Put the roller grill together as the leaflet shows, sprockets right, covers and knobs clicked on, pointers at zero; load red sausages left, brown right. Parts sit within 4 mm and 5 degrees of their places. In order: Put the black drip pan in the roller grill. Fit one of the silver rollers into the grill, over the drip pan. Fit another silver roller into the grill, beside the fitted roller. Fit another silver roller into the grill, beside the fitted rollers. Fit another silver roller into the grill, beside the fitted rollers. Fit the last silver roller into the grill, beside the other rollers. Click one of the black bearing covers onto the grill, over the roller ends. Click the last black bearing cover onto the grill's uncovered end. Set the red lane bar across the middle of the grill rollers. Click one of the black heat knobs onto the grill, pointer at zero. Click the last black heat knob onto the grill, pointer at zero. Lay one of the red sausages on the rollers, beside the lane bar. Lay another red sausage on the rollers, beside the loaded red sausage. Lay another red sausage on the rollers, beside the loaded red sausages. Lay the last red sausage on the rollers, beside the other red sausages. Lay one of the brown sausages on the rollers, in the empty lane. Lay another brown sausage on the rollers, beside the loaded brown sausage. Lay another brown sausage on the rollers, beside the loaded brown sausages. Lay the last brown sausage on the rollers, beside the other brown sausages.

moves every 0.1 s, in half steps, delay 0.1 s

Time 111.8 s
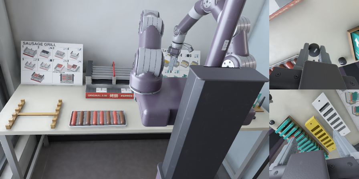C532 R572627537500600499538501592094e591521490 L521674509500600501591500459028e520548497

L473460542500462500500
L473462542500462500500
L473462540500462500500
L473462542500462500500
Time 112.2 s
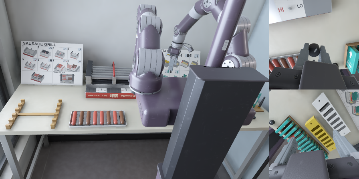C532 R572626537500600499538501592094e591521490 L515666518501600501599499486028e516543496

L473462540500464500500
L473462540500462500500
L473462540500462500500
L473460542501462502500
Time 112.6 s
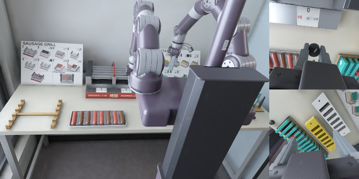C532 R572626537500600499538501592094e591521490 L509658527501600501599499514028e512539495

L473462542500462500500
L473462542500462500500
L474470538500464500500
L480508529501474502500
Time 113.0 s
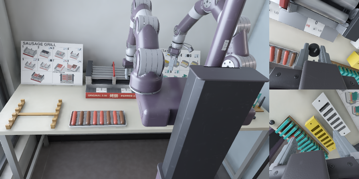C532 R572626537500600499538501592094e591521490 L504651536501600501592499540028e509538494

L489550518501484502500
L496580508500492500500
L500592500
L501580496
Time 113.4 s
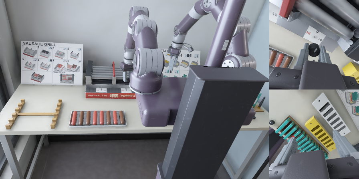C532 R572626537500600499538501592094e591521490 L502665539501600500588499548028e508551499

L501558496
L501530497
L501510497
hold
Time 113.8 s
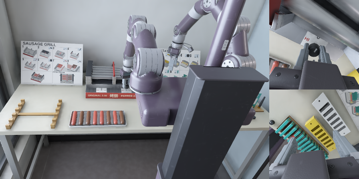C532 R572626537500600499538501592094e591521490 L502673539501600500588499547028e507558501

hold
L501510497503500501500
L502522499503502501500
L502524499
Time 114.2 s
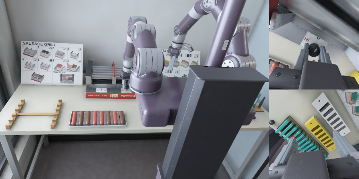C532 R572626537500600499538501592094e591521490 L502676539500600501588499547028e507560501

L502518499
L501508497
hold
hold
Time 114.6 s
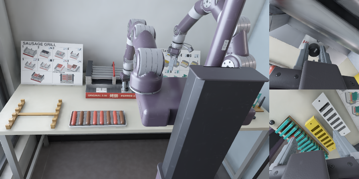C532 R572626537500600499538501592094e591521490 L502678539500600502589499546028e508562501

L501506497
L501512497
L501516497
L501518496
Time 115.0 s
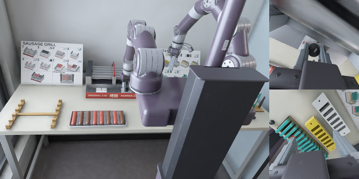C532 R572626537500600499538501592094e591521490 L502679540500600502589499547028e508564501

L501520496
hold
hold
hold
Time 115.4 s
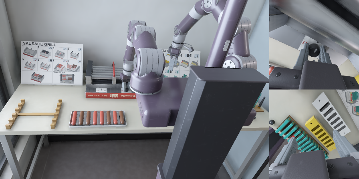C532 R572626536500600499538501592094e591521491 L502679540500600502588499547028e507564501

hold
L501512496
L499506498500500500500
L499500498
L499496498
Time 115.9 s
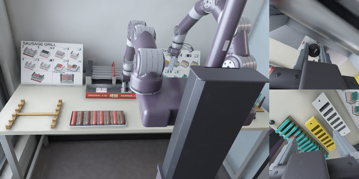C532 R572627537500600499538501592094e591521491 L502680540500600502588499547028e507564501

L499494498
hold
hold
L499494498500500500510
